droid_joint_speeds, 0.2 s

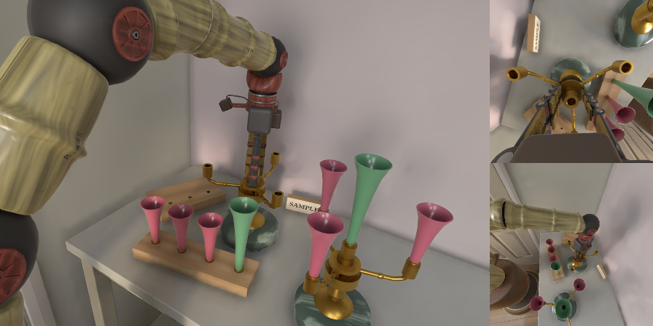R joints -2 16 19 71 1 75 65, 663 28 185, -1 1 -100, -89 -45 1, 44. Torso joints 33. Base. Camera 40 -288 579, 77 43 -47, 51 -86 7

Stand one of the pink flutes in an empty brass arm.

[0.00, -0.04, -0.12, -0.11, 0.00, 0.23, 0.01, 0.64, 0.000, 0.000, 0.000, 0.00]
